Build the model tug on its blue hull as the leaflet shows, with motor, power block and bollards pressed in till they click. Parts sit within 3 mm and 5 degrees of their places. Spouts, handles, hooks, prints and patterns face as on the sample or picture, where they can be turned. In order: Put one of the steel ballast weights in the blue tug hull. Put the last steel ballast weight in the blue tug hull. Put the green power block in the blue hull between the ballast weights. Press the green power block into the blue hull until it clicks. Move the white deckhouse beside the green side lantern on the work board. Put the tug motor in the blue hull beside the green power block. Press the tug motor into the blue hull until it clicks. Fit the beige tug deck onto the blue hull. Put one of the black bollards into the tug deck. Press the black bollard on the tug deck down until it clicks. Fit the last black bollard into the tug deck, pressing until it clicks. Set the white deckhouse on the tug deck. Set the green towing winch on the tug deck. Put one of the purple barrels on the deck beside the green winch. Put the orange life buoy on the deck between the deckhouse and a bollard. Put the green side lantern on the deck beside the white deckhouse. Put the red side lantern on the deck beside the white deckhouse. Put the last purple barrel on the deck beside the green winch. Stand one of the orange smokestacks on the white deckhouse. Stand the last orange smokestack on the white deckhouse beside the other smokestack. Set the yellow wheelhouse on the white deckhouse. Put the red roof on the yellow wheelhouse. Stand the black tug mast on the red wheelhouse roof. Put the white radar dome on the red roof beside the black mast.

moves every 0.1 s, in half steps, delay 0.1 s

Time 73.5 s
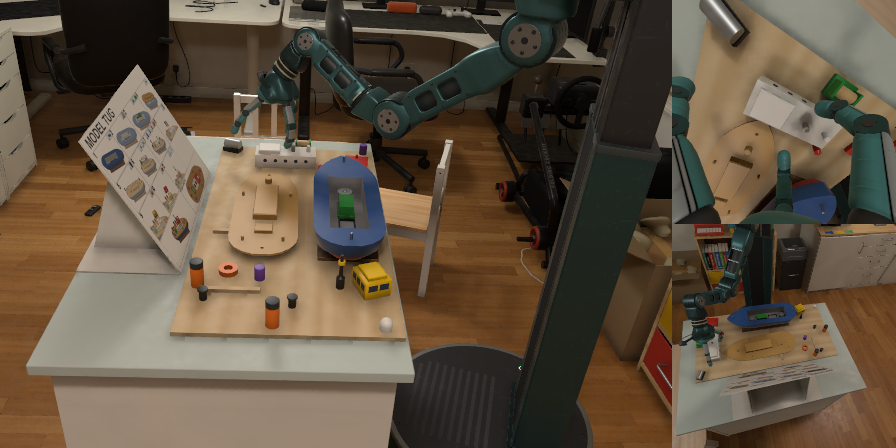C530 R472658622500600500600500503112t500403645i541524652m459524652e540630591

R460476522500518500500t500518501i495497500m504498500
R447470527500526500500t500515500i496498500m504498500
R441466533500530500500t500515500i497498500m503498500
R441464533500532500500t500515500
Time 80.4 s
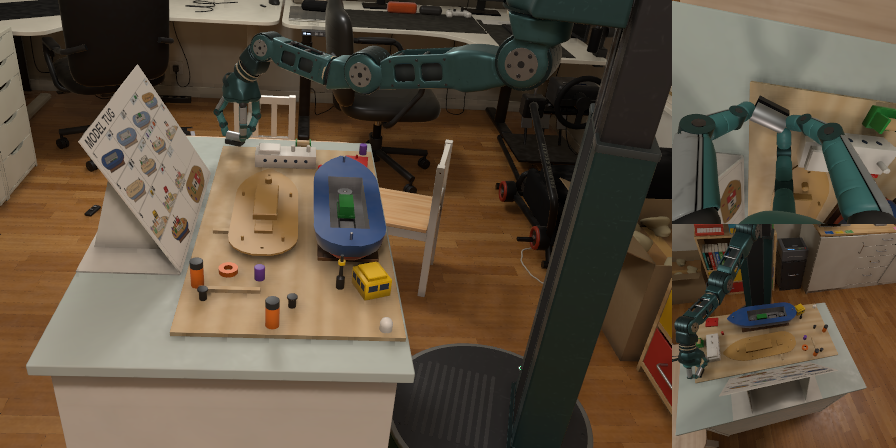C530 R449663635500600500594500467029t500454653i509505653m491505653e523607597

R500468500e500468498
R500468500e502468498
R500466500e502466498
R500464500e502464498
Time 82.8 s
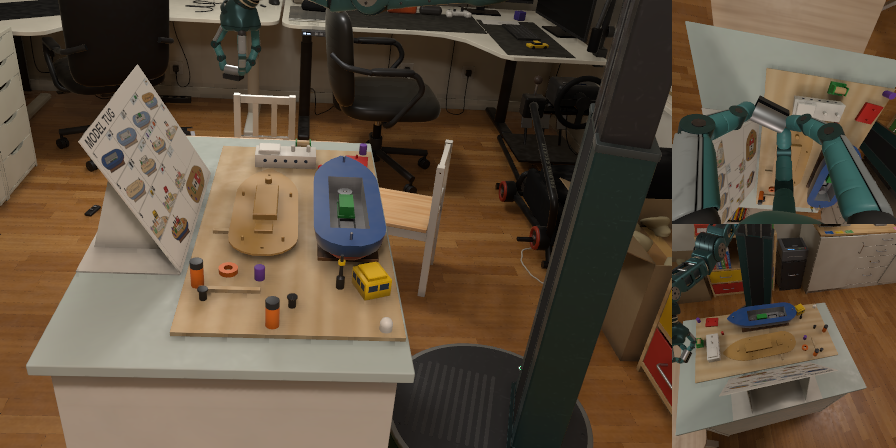C530 R449621635500600500594500467029t500454653i509505653m491505653e523565597

R500464500e502466498
R500466500e502468498
R500466500e500468498
R500468500e502468496
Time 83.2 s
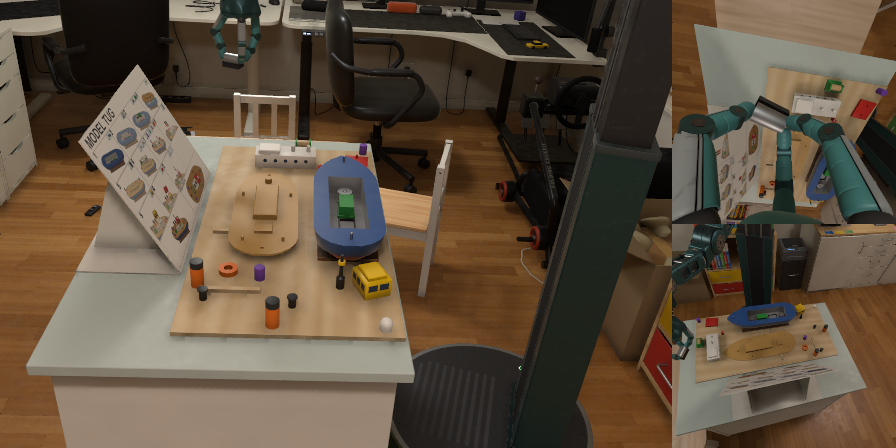C530 R449614635500600500594500467029t500454653i509505653m491505653e523558597

R500466500e502466496
R500468500e502464496
R500472500e502464498
R500482500e502472498
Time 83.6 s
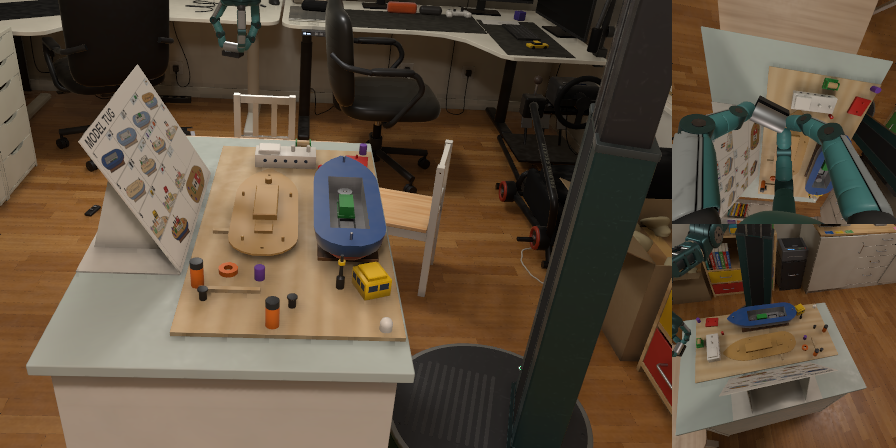C530 R449607635500600500594500467029t500454653i509505653m491505653e523551597

R500490500e502486498
Re502496498
hold
hold
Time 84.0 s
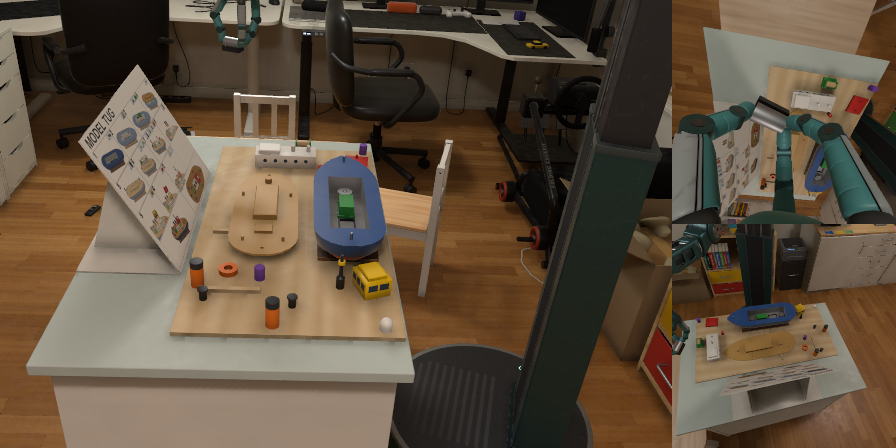C530 R449605635500600500594500467029t500454653i509505653m491505653e523547597

R505502490
R514508479502498500500
R528520460502492500500
R541526443500482500500
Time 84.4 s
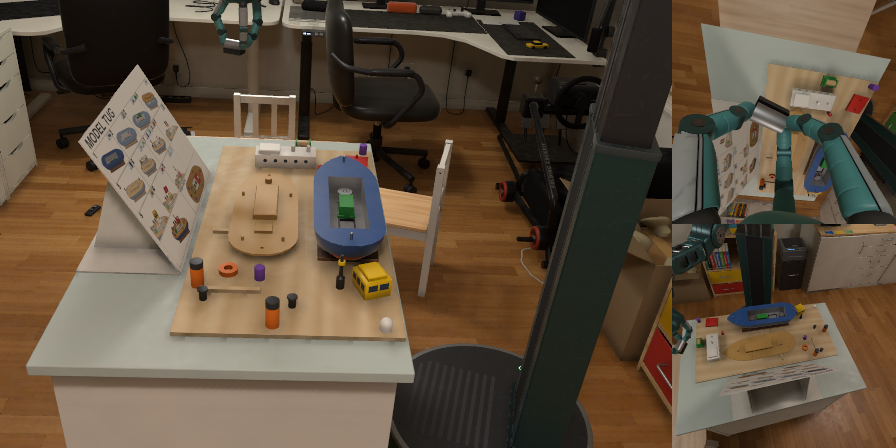C530 R451606632500600500595500468029t500454653i509505653m491505653e525553596

R555534425500464500500
R562538411500446500500
R567544404500436498500
R569544404498434498500
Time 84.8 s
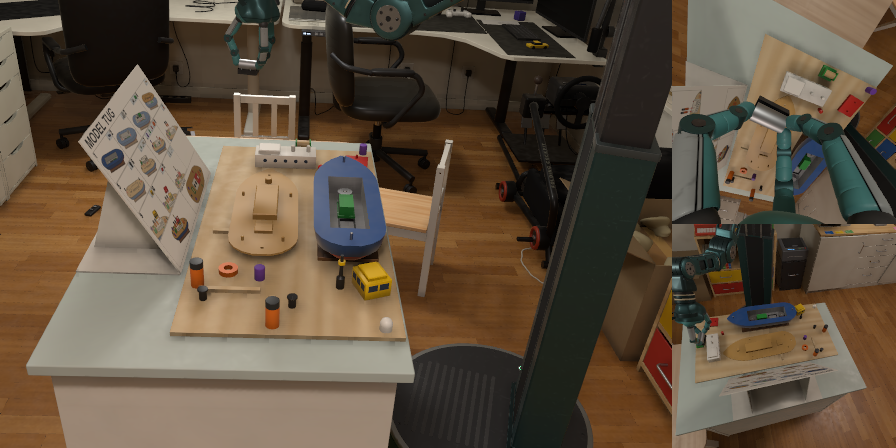C530 R462613616500600501600500496029t500454653i509505653m491505653e534575588

R569544404498432498500
R567544404498432498500
R567544404500432498500
R567544406500432500500
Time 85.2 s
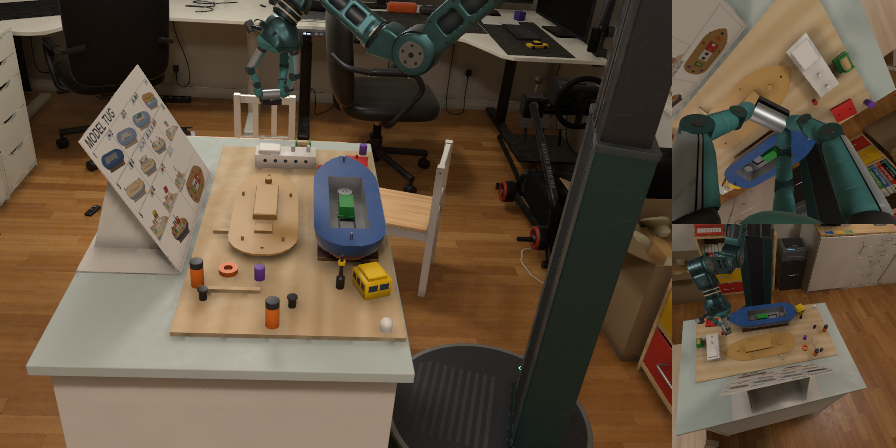C530 R476623597500600501591499541029t500454653i509505653m491505653e546590580

R567546404498432500500
R567546404498432498500
R567544404498432498500
R565544403498432498500
